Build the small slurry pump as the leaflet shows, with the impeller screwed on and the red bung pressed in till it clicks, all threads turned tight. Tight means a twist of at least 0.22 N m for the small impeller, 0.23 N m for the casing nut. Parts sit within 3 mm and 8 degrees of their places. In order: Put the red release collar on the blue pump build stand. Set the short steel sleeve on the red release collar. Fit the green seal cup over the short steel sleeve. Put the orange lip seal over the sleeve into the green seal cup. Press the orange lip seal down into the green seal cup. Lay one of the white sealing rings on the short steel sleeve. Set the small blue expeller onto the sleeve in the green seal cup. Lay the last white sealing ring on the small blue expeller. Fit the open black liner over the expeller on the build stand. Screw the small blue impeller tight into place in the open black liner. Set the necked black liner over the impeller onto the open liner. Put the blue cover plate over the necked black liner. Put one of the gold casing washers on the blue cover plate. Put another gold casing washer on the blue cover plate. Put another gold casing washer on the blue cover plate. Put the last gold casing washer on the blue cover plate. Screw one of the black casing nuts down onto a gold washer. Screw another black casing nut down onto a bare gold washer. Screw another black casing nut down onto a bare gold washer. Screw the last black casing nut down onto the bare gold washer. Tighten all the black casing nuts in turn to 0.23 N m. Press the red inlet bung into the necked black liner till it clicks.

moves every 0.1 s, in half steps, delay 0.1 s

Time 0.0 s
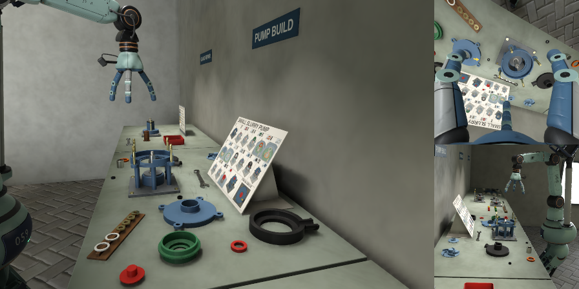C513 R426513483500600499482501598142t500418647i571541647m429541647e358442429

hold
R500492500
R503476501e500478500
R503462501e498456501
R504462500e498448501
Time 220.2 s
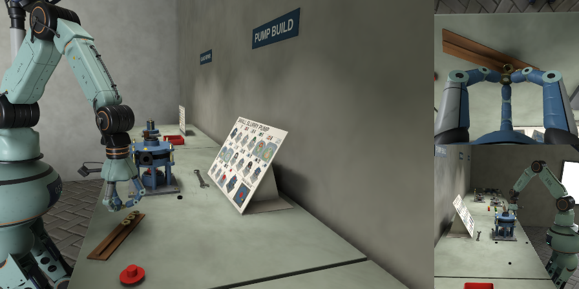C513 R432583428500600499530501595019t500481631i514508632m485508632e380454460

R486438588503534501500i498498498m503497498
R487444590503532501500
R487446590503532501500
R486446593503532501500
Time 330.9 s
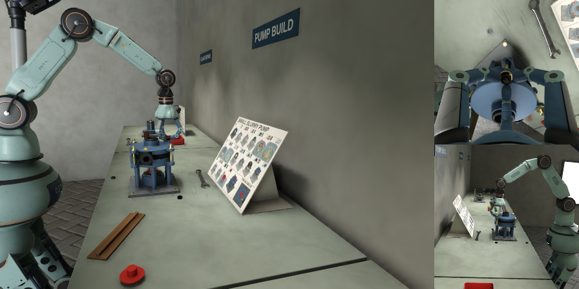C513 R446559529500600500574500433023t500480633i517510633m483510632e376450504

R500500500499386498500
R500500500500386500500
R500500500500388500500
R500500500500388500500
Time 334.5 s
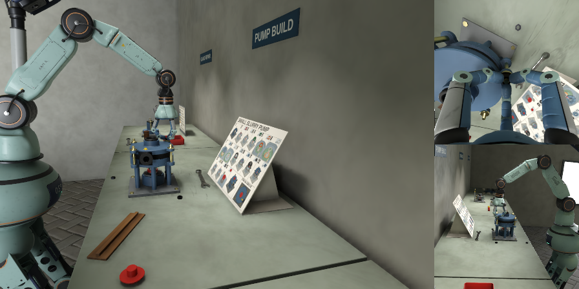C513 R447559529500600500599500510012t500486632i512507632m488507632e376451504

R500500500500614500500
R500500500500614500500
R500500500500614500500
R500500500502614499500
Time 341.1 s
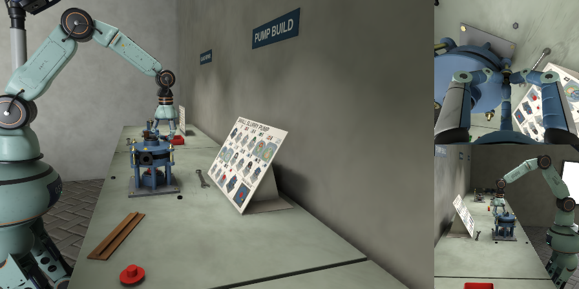C513 R447559529500600500599500489012t500486632i511507632m488506632e376451504

R500500500500614500500
R500500500500614500500
R500500500500612500500
R500500500500606500500
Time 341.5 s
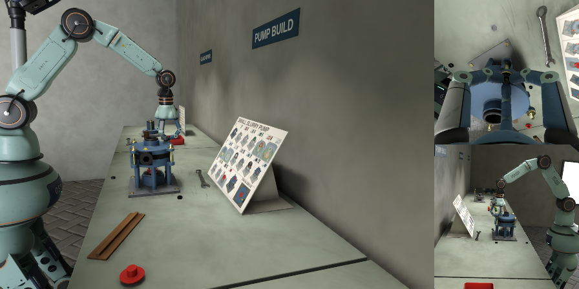C513 R447559529500600500557500418012t500486632i512507632m488506632e377451504

R500500500500566500500
hold
hold
hold
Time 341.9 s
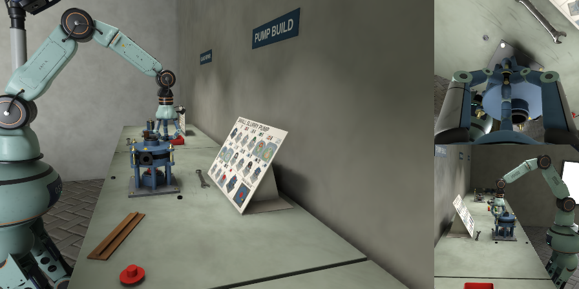C513 R447559529500600500531500405012t500486632i512507632m488506632e377451504

Rt500503499i495497497m505498497
Rt500499500i499500500m501500500
Rt500498500i502501500m498501500
Rt500495500i504502500m496502500
Rt500492500i507504500m493504500
Rt500494501i507504501
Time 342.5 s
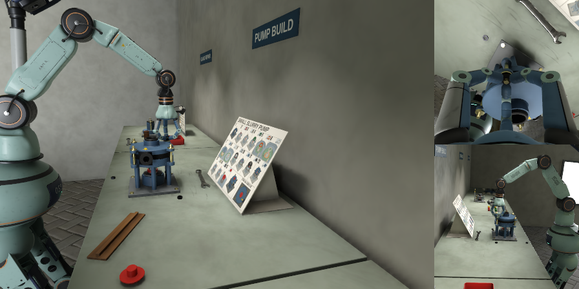C513 R447559529500600500531500405017t500483632i514508632m486508632e376451504

Ri505502501m496503501
hold
hold
hold
R500496500
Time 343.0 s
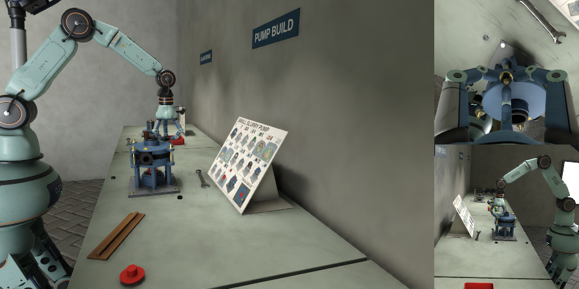C513 R447559529500600500531500405028t500478633i519511633m481511633e377451504

R500490500
R500482500
R500472500
R497458504
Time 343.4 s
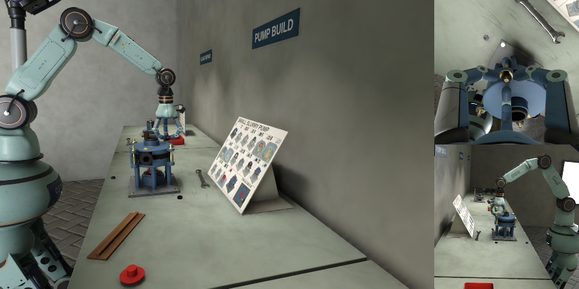C513 R447556529500600500531500405028t500478633i519511633m481511633e375449503

R496440511
R493442523
R487462539
R486488546500480500500
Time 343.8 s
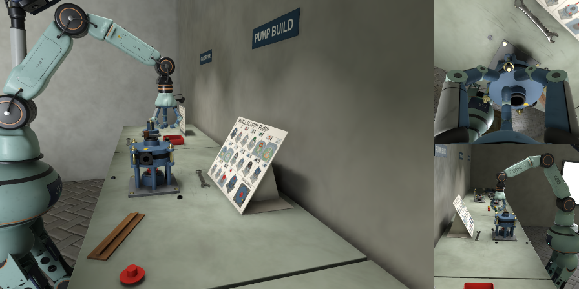C513 R445545533500600500531500405029t500478633i519511633m481511633e371447504

R490508540500446500500
R492522530500420500500
R494528525500408500500
R495530522500406500500
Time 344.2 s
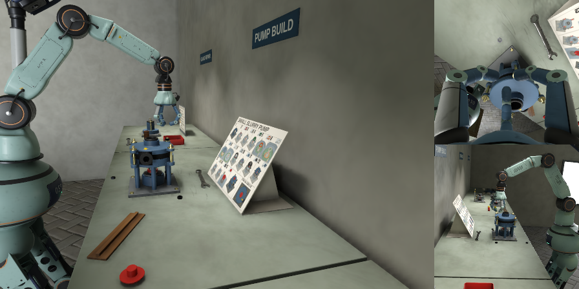C513 R443547541500600499569499428029t500478633i520511633m481511633e372448507

R493532519500404500500
R494534516500404500500
R496536515500402500500
R499536512502402499500
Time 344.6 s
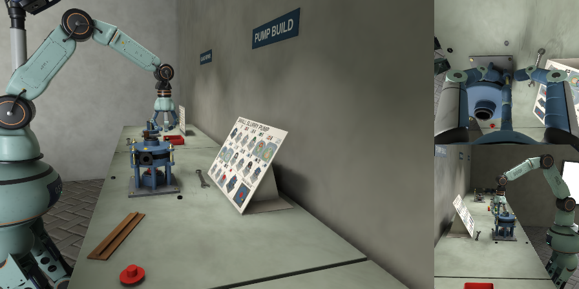C513 R442554545500600499600500493029t500478633i520511633m481511633e374451510

R498536510502402499500
R497536508500404500500
R497536508499404498500
R499538507499408498500
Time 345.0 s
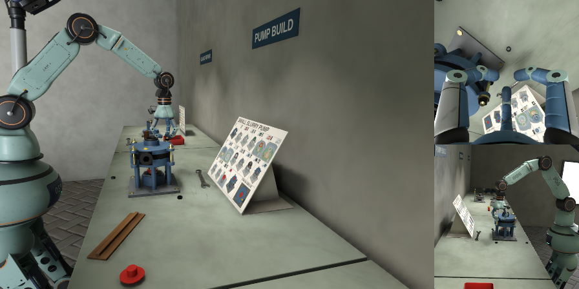C513 R442562547500600500578500562029t500478633i520511633m481511633e377453512

R498538505500416500500
R498546505500436500500
R499558507500470500500
R499572507
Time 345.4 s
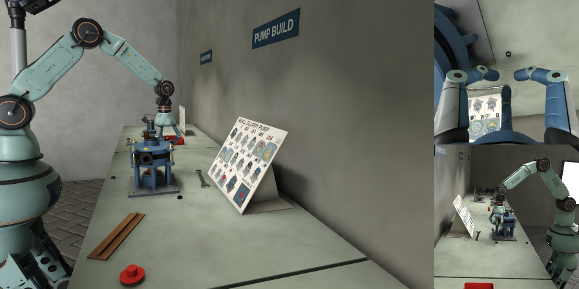C513 R441570549500600500537500593029t500478633i520511633m481511633e379456514

R500586504
R499582503
R498568501
R500546500
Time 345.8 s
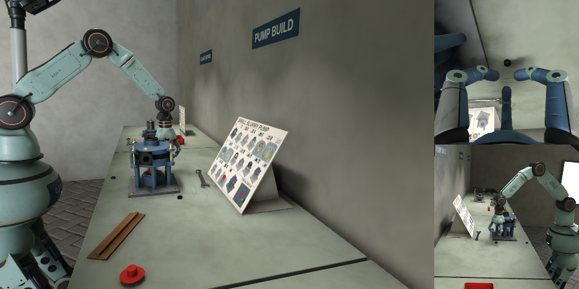C513 R441589550500600500535500594029t500478633i520511633m481511633e387466519

R500530500
R500516500
R500506500
hold
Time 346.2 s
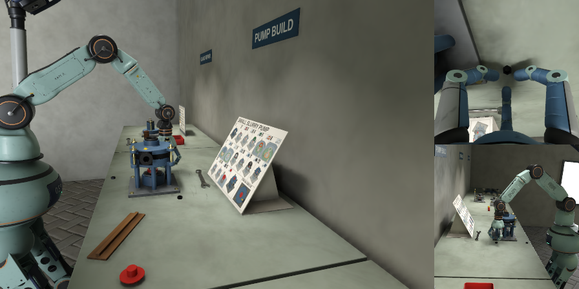C513 R441595550500600500535500594029t500478633i520511633m481511633e389469520

hold
hold
hold
R500508500500520500500
R499514503500540500500
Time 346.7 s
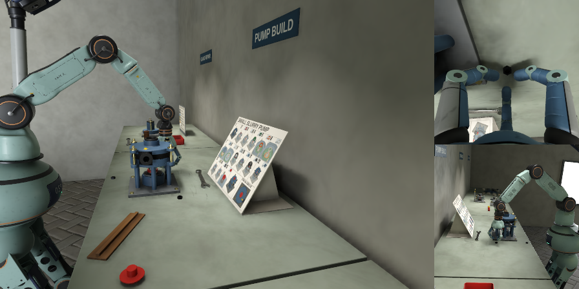C513 R441596550500600500540500592029t500478633i520511633m481511633e389469520

R499518503500550500500
R500520500500552500500
R500522500500544500500
R500522500500534500500
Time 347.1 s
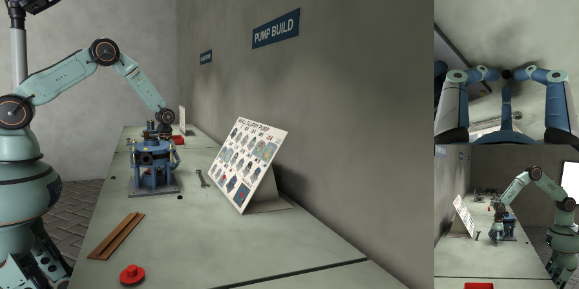C513 R441600550500600500570500571029t500478633i520511633m481511633e390472521

R500520500500518500500
R500518500
hold
hold
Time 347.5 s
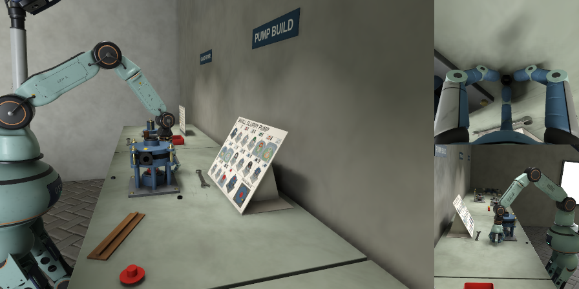C513 R441603550500600500576500565028t500478632i519511632m481511632e392474522

Rt500505500i496498500m504498500
hold
Rt500505500i496498500m504498500
Rt500503500i496498500m504498500
Rt500503501i496498501m504498501
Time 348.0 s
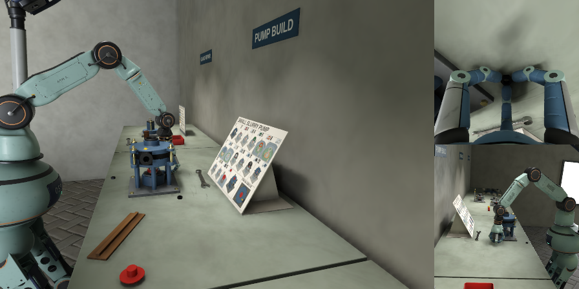C513 R441603550500600500576500565020t500483632i516509632m484509632e392474522

Rt500503501i496498501
Rt500503500i498499500m504498500
Rt500500499i498499498m502499498
Rt500502497i495498496m504497496
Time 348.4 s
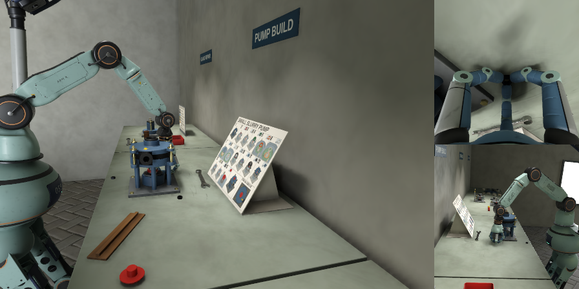C513 R441603550500600500576500565014t500485633i514507633m487507633e392474522

Rt500504497i493496495m507496495
Rm506496496
hold
Rt500503498m506497497
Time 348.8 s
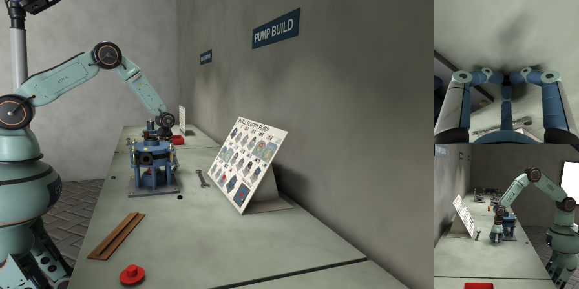C513 R441603550500600500576500565012t500486631i513507631m488507631e392474522

hold
hold
R500496500
R500488500
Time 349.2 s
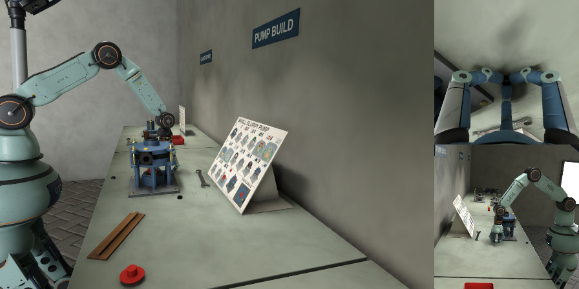C513 R441603550500600500576500565013t500485631i513507631m488507632e392474522

R500476500
R500466500
R499446498
R498424496
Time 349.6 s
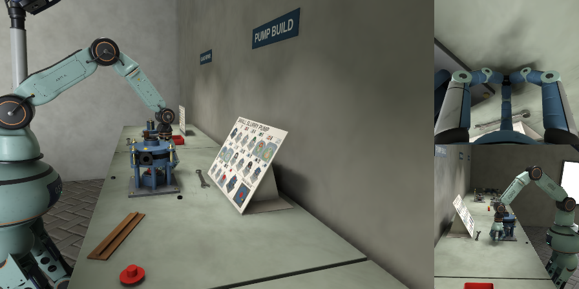C513 R441595550500600500576500565013t500485631i513507631m488507632e388469520

R497406493
R497394488
R496392482
R494392478500494500500
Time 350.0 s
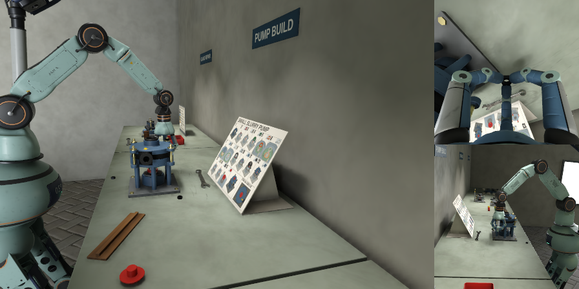C513 R440573547501600500576500565013t500485631i513507631m488507632e379456514

R491398471500464500500
R489402461498430501500
R487414449498410501500
R484424437498402501500
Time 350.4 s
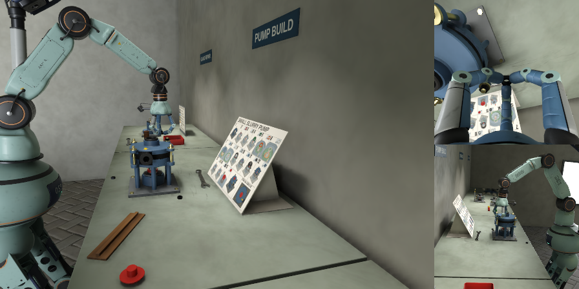C513 R438551539501600500539499592013t500485631i513507631m488507632e369446505

R479440422498400501500
R477456412500400500500
R476476405500398500500
R474492402497398499500
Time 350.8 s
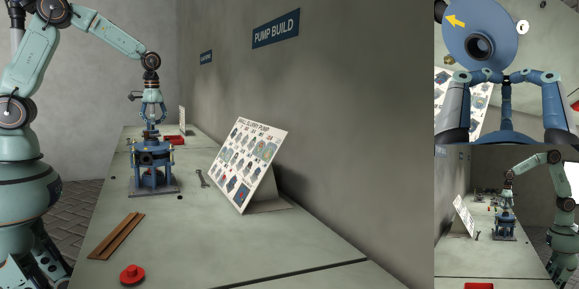C513 R432541520500600501465499594013t500485631i513507631m488507632e358439496

R473504400497398499500
R473508400497398499500
R475514404497404499500
R476520410497416499500
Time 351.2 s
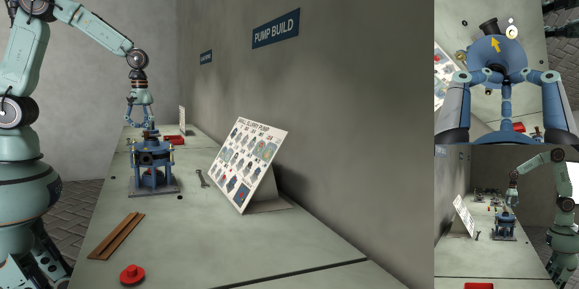C513 R426543498500600501411500545013t500485631i513507631m488507632e351435489

R482530429498448501500i495497497m506497496
R488536455
R495532480
R499522494
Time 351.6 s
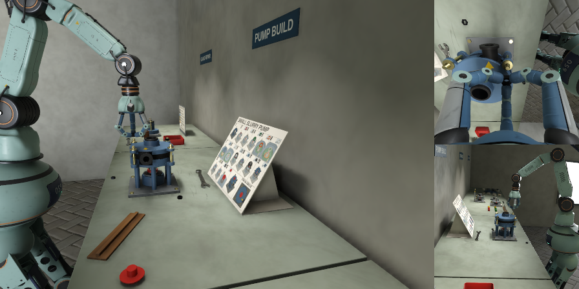C513 R423549488499600501403499523013t500485631i513507631m488507632e352435487

R500510500
hold
hold
hold
hold
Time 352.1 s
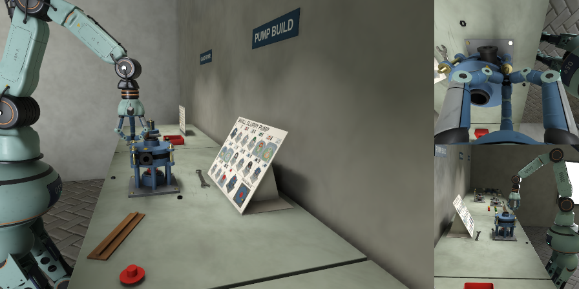C513 R423551487500600500403500523013t500485631i513507631m488507632e353436487

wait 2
R500502500499498498500t500505497i492495495m508495494
R501506502499494498500t500506497m509495494
R499508503
R498510501502498499500m509495494
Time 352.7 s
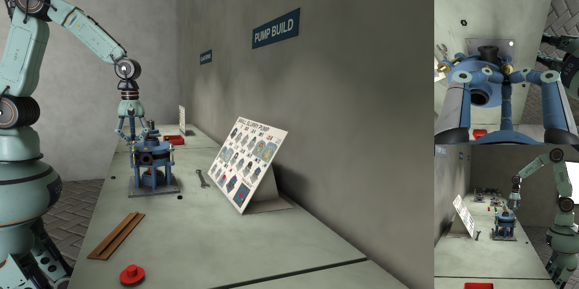C513 R423552488500600500402500521012t500485631i513506631m488506631e353436487

R500510500
R502508499500500500500i491495494
R500508500
R500510500
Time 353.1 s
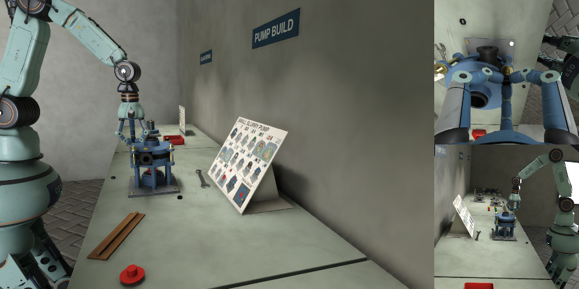C513 R423554488501600500402500520012t500485631i513506631m488506631e355436487

R500510500
R500510500
R500508500
R500504500
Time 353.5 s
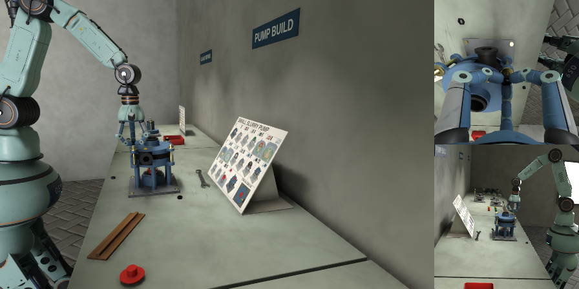C513 R423556488501600500402500520012t500485631i513506631m488506631e356437487

R500502500
R500502500
R500504500
hold
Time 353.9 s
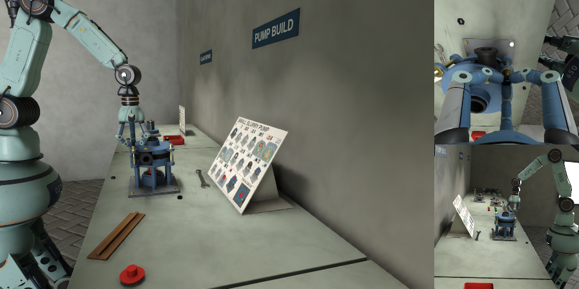C513 R423557488501600500402501520012t500485631i513506631m488506631e356437487

R500502500
R500504500
hold
R500504500
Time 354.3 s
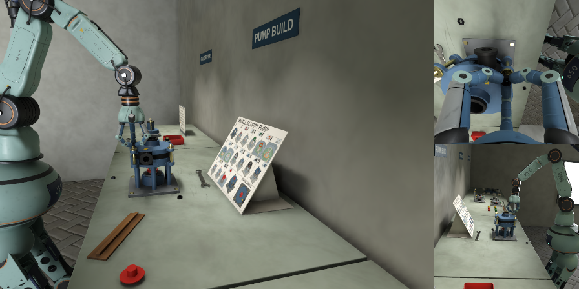C513 R423557488501600500402501520012t500485631i512506631m488506631e356437487

R500506500
R500510500
R500510500t500506496i493495496
R500498500
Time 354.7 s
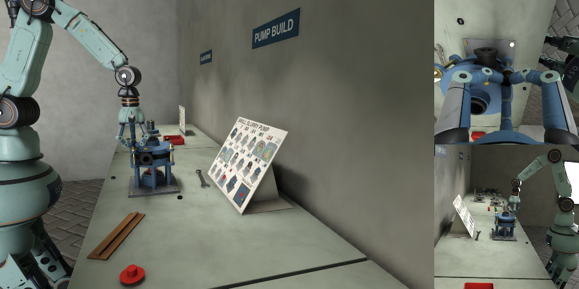C513 R423557488501600500402501520012t500485632i512506629m488506631e357437487

hold
hold
hold
hold
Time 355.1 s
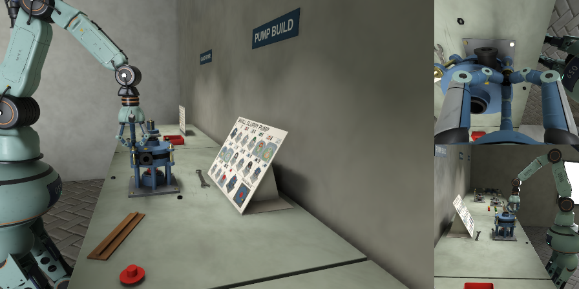C513 R423557488501600500402500520012t500485631i512506631m488506631e357437487

hold
R499502498
hold
R498502496
R501500497
hold
